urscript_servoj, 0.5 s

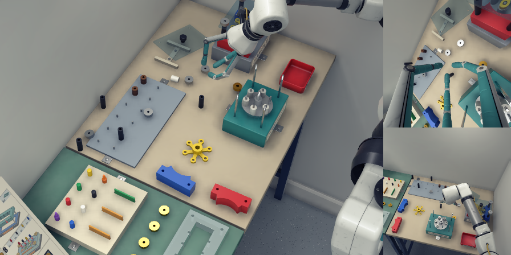R joints 105 74 -90 110 -98 72 29, 595 -307 111, 48 9 -87, -86 -12 -49, 28, tips 0 -20 199, 18 10 200, -17 10 199. Torso joints 277. Base. Camera 48 793 1439, 29 -53 -80, -85 -52 4
servoj([1.8385, 1.2872, -1.5679, 1.9123, -1.7036, 1.2493, 0.5104])
rq_move(215)
set_thumb([0.000, -0.020, 0.199])
set_index([0.018, 0.010, 0.200])
set_middle([-0.017, 0.010, 0.199])
set_torso([0.277])
set_base([0.000, 0.000, 0.0000])

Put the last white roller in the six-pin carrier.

servoj([1.6648, 1.2358, -1.6296, 1.8194, -1.9864, 0.7921, 0.5608])
set_index([0.017, 0.010, 0.199])
set_middle([-0.017, 0.009, 0.199])
